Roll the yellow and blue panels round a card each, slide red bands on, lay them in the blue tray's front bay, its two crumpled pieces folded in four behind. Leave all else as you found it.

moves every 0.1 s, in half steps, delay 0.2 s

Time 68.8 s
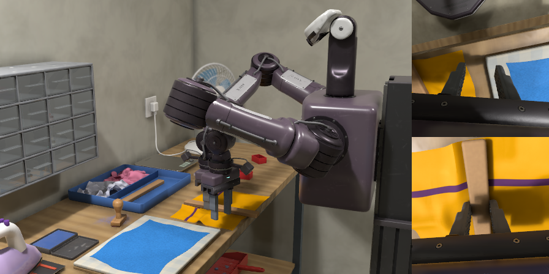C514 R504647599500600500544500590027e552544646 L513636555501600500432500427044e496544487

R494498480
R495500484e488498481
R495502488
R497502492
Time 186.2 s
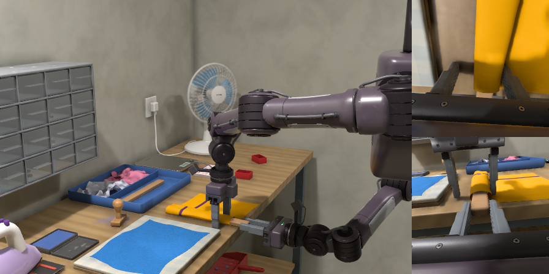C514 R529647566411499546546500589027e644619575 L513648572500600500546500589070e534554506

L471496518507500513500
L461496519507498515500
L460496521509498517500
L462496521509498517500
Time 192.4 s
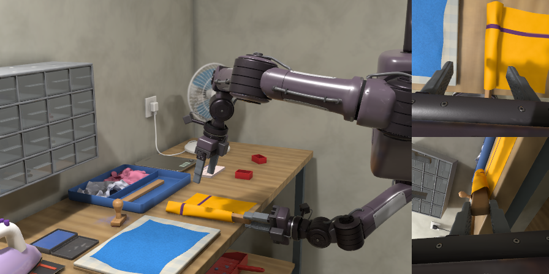C514 R531645570409501542515593532027e655618573 L501614575477597511544500590081e529534496

R502500504467500515500
R504500504469500515500
R504498504469500515500
R502498502467500515500
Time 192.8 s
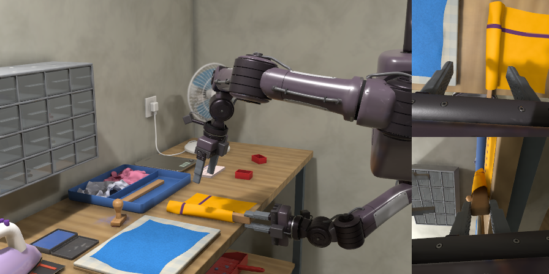C514 R531645571409501542504600508027e657618571 L501614575477597511544500590081e529534496

R502498502467502517500
R504498504469502517500e500498496
R504500502469500515500
R502500504469500515500
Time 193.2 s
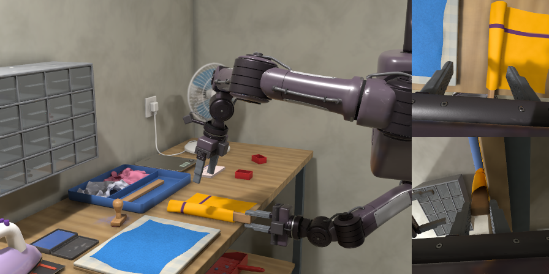C514 R531645572409500543492598483027e659617570 L501614575477597511544500590081e529533496

R504498504469500517500
R504500504469500515500
R502500502467500515500
R502500502467500515500
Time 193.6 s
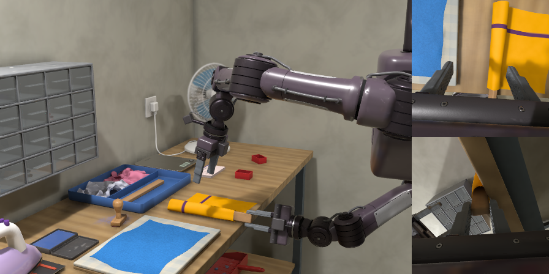C514 R532645573409500542481590460027e660617568 L501614575477597511544500590081e529533496

R504500502469500515500
R504500504469500515500
R502502504467500515500
R502502504467500515500
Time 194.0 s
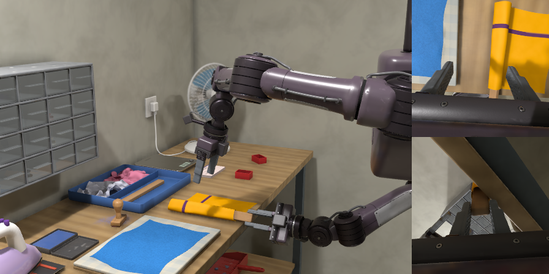C514 R532645573409500543471575440027e662616566 L501614575477597511544500590081e529533496

R504502502469500515500
R504502502469500515500
R502502502467500515500
R502502502467500515500
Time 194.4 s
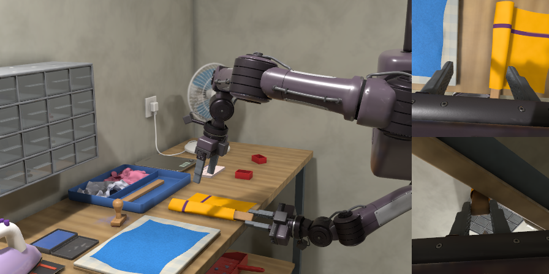C514 R533646574410499543463554424027e663616563 L501614575477597511544500590081e529533496

R502502500469500515500
R502502500469500515500
R502504502469498515500
R504504502467498515500
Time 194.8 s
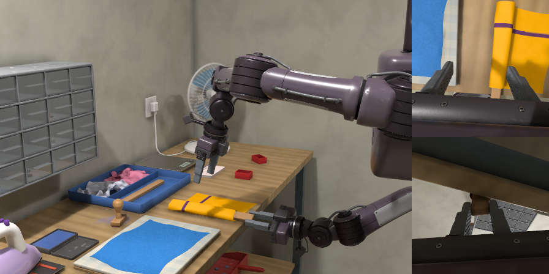C514 R533646575410499544458529414027e664615559 L501614575477597511544500590081e529533496

R504502500467500515500
R502502500471500512500
R500502500483500507500
hold
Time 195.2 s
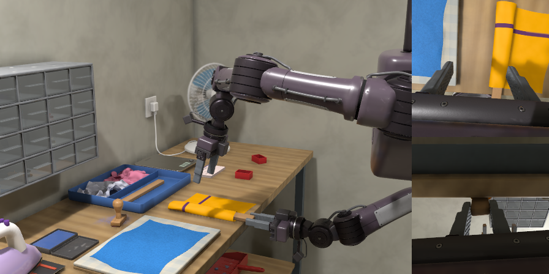C514 R533647575410499543457503410027e664614557 L501614575477597511544500590081e529533496

hold
hold
hold
hold
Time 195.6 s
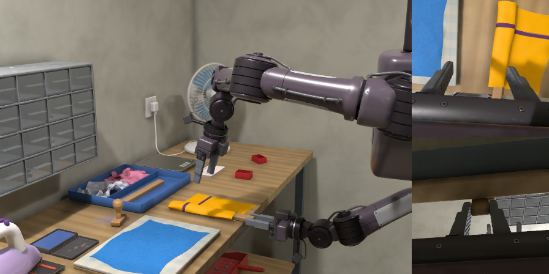C514 R533647575410499544456500410027e664614556 L501614575477597511544500590081e529533496

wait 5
R502498500484500505500
R502496500471500512500
R502496502467500515500
R504496502469500517500
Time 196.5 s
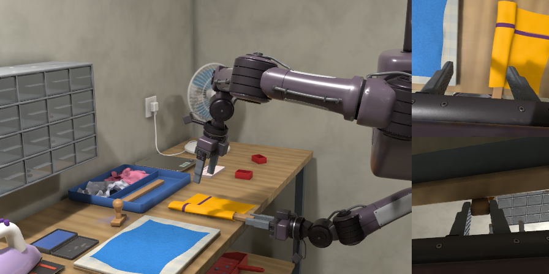C514 R533647575410500544457488411027e665614555 L501614575477597511544500590081e529533496

R504496502469500517500
R502496504467500515500
R502496504467500515500
R504496502469500515500
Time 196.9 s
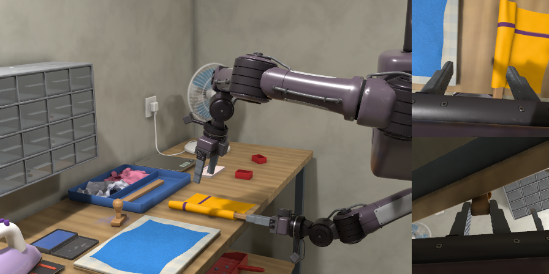C514 R534646576410499544460462417027e665613552 L500614575477597511544500590081e529533496

R504496504469500515500
R504496504467500515500
R504498504467500515500
R502498504469502515500
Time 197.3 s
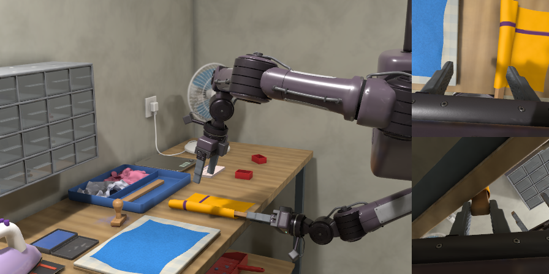C514 R534646577410500543466438429027e666612549 L500614575477597511544500590081e529533496

R502498504469502515500
R504498504467500515500e498500500
R504498502467500515500e501504510
R502498504469500515500 L502498500
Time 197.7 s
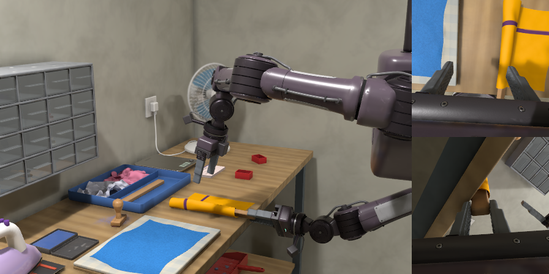C514 R535645578410500544474419447027e667611547 L500614575477597511544500590081e529533496

R502498504469500515500
R502498504467500515500e498500500
R504498504467500515500e499502508
R504498504469500515500
